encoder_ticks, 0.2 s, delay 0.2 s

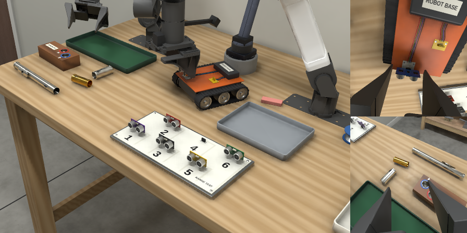R joints -54 -14 139 52 40 83, 301 -362 117, 63 43 -65, 65 -75 14, 75. L joints 58 28 80 72 91 36, 231 -17 74, 1 1 -100, 37 93 1, 62. Camera 1038 653 603, -63 -55 -54, -67 74 2
1437,1891,3631,2642,2507,2987,75,2707,2366,2961,2866,3080,2458,62

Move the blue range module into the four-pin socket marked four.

1437,1891,3631,2642,2507,2987,75,2704,2369,2961,2862,3075,2453,62
